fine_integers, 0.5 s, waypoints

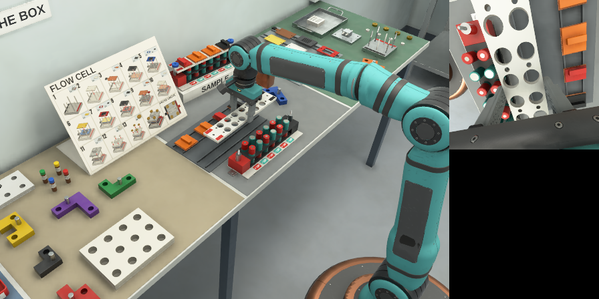R 671 197 125, 0 0 -100, 95 32 0, 59. Camera -273 859 1030, 62 -39 -68, -51 -86 3
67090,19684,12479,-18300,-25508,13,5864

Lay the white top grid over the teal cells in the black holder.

60674,13995,11037,-18649,-25253,-15,5005
